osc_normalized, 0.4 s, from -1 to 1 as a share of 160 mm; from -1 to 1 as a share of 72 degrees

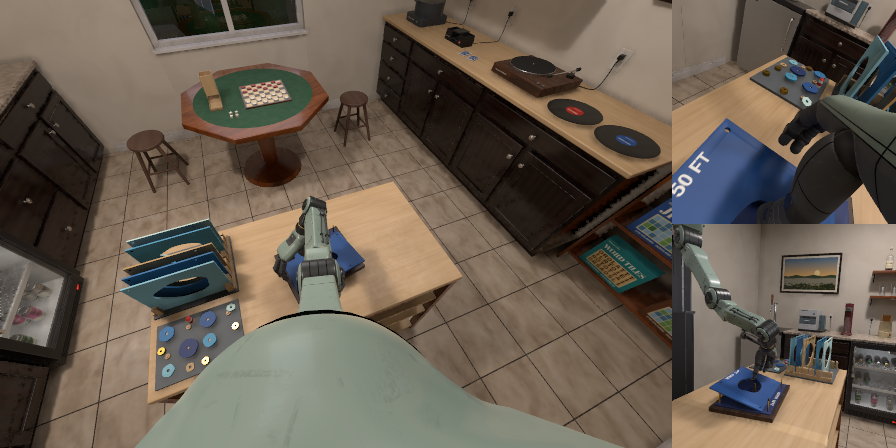R 556 74 83, -24 -6 -97, -36 93 3, 79, tips 19 7 148, 31 105 150, 8 105 150, -14 49 79. Base. Camera 102 -11 972, 59 -9 -80, -15 -99 0

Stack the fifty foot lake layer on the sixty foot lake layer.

[-0.011, -0.002, -0.094, 0.000, 0.000, 0.000, -0.38, 0.000, 0.000, 0.000, 0.000, 0.000, 0.000, 0.000, 0.000, 0.000, 0.000, 0.000, 0.000, 0.000, 0.000, 0.000]
